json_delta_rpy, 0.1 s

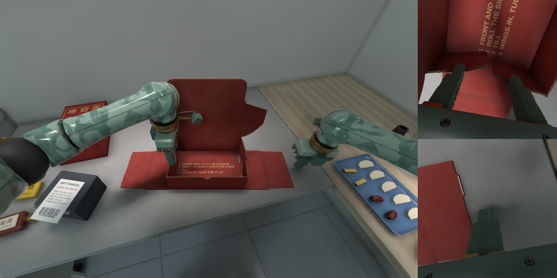R 496 -309 27, 11 10 -99, 1 -100 -10, 0. L 501 115 86, 0 1 -100, -100 0 0, 57. Base. Head 0 48. Camera 146 -1 547, 67 0 -74, 0 -100 0

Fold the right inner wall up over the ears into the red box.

{"right": {"position": {"x": 0.0, "y": -0.1, "z": -2.5}}, "left": {"grip": 0.53}}
